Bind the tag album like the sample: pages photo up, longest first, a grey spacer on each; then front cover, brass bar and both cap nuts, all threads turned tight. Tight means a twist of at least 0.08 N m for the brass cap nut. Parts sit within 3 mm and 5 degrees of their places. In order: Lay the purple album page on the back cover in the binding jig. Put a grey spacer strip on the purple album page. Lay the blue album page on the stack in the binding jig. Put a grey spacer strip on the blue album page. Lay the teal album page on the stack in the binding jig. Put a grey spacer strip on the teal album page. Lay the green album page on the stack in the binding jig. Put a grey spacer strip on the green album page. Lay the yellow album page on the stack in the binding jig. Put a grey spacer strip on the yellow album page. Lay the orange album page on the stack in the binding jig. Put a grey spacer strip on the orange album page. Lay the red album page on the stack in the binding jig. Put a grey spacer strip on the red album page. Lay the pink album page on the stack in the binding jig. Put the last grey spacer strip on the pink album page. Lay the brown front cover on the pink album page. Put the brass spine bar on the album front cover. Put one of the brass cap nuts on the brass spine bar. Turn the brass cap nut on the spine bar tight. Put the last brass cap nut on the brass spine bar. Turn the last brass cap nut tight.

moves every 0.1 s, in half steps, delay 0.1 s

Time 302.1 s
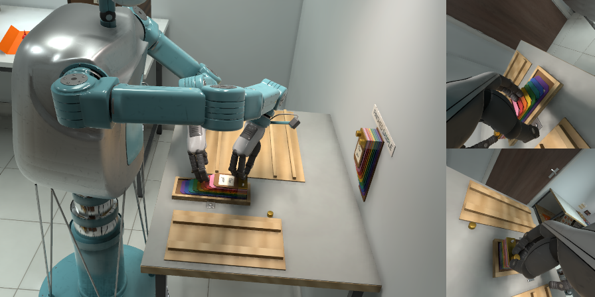C534 R528686500500600500434500424007t516535623i523558624m505557624e508617464 L501689506531595497506501600065t515493624i521414625m504413626e497667598

R498502499500568500500e499512486
R498502499500600500500
R498502499500610500500e494514450
R498502499501588503500 Lm500499500
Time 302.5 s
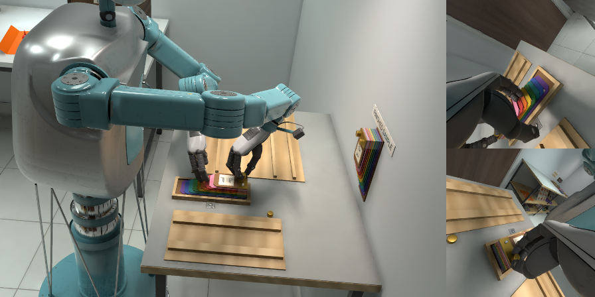C534 R528686500501600500405501467006t512536623i524558624m505556624e508619461 L501689506531595497506501600065t515493624i521414625m504413626e497667598

R498500499501544503500
Rt507516494
R498500499500502500500
Lm501500500
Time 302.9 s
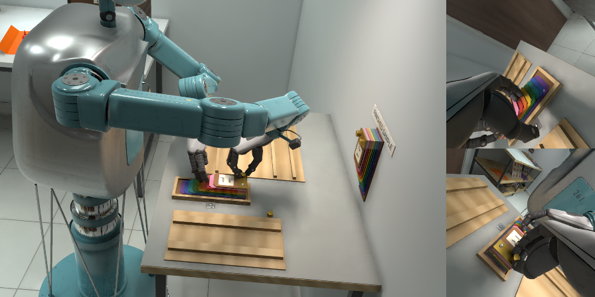C534 R528686500500600500400500496006t512536623i524558624m505556623e507620456 L501689506531595497506501600065t515493624i521414625m504413625e497667598

hold
R498502499500518500500
R498502499500550500500t508516494i498492497 Lm500501500
R498500499500554500500e490498457
R498500499500530500500
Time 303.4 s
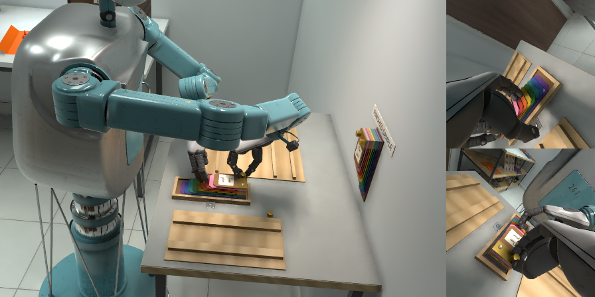C534 R528686500500600500401500513006t512536623i524558624m505556623e507621452 L501689506531595497506501600065t515493624i521414625m505413625e497667598

R498502499500510500500t510516495i498491497 Lm500500501
hold
R498500496 Lm500501501
Rt505508498i499495498m500499500
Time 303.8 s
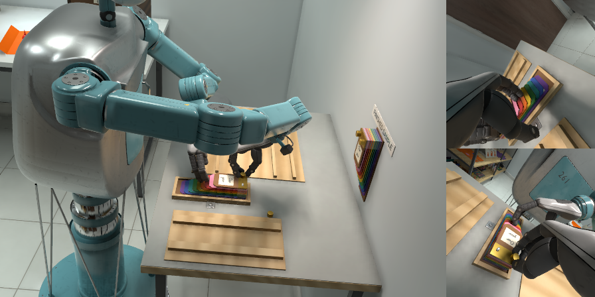C534 R528686500500600500403500526005t512537623i523559625m505554622e506620449 L501689506531595497506501600065t515493624i521413625m504413625e497667598

Rt500500499i500499500m500501500
Rt500499500i500501500
Rt501499500i500502500m500502500
Rt501499500i500503500m500503500
Rt501498500i500503500m500503500
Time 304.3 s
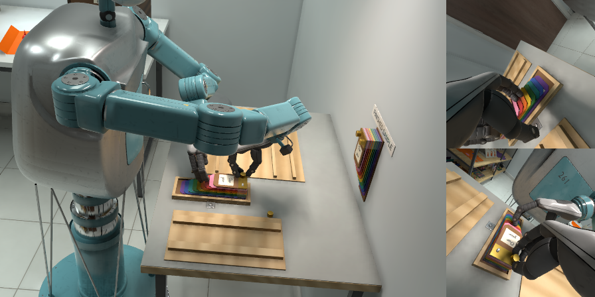C534 R528686500500600500403500526009t510534623i524560625m505555623e506620449 L501689506531595497506501600065t515493624i521413625m504413625e497667598

Rt501498499m500503500
Rm500502500
Rm500501500 Lm500500501
hold
Rt502499501m500502501
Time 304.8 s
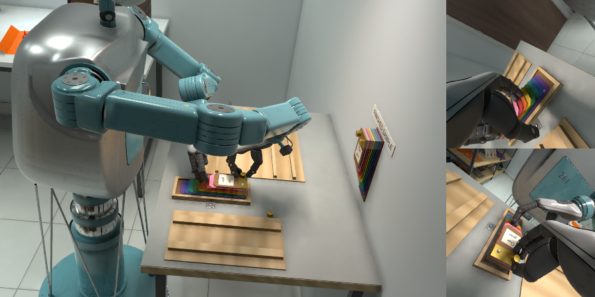C534 R528686500500600500403500526015t511531622i524563625m505559623e506620449 L501689506531595497506501600065t515493624i521413625m504413626e497667598

Ri500501501m501504502
Rt503498502i500502500m501505502
R502496501t502495501i500504500m501507501 L501500503
R500488500i500504500m500506501 L501490503
R500480500 L502472501502500504500
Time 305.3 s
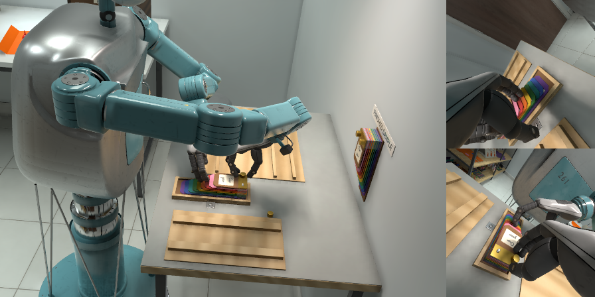C534 R528685500500600500403500526023t514528624i524566625m506566625e506620449 L501689507531595498506501600065t515493624i521413625m504413626e497667598

R501476498 L502452501501500505500m500500499
R509478489 L507454520500500507500
R521486473500502500500 L514468555501500510500
R537492457500504500500 L520482581500500512500
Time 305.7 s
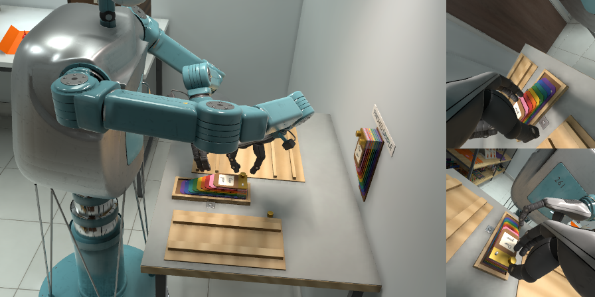C534 R529680498500600500403500526027t514526624i524568625m506568625e506618448 L502680510527596498506500600065t515493624i521413625m504413625e500663598

R548496442500504500500 L521488591500500512500
R554500432500504500500e501502503 L522494594502500513500
R556502428e504502514 L523496592502500513500
R551512437498502499500 L522494594502500513500
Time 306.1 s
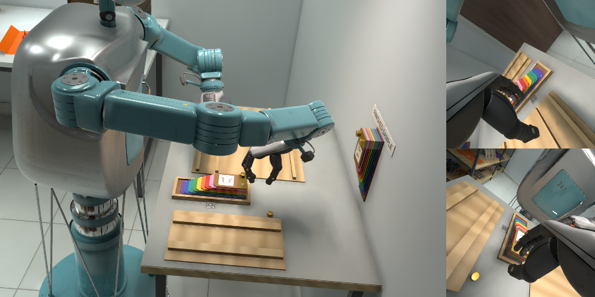C534 R539680485500600500404500529027t514526624i524568625m506568625e506619447 L506678529518598499506500600065t515493624i521413625m504413625e497659617

R540534452498504499500 L522494594501500510500
R526548467 L523494592501500510500
R512552484500502500500 L522496589502500513500
R504544498500502500500 L519496578502500513500
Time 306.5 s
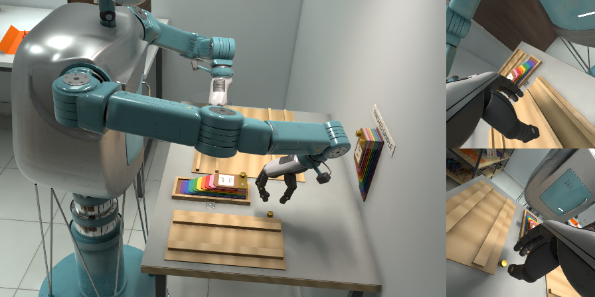C534 R547687476500600500405500531027t514526624i524568625m506568625e507624452 L511677549510599499506500600065t515493624i521413625m504413625e488653635

R502532501498502499500 L515496565502500513500
R500518500 L512496547501500510500
L510498531502500508500
L506500517501500505500
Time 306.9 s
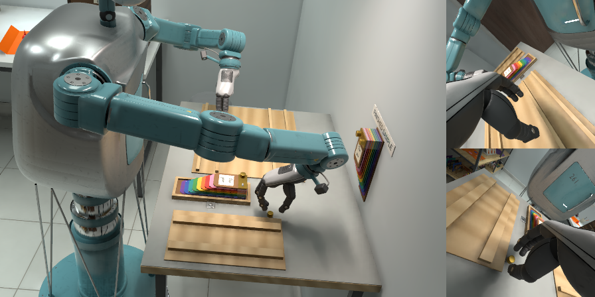C534 R547693476500600500405500532027t514526624i524568625m506568625e507628455 L513676562502600499506500600065t515493624i521413625m504413625e481648644

hold
hold
hold
R496504502
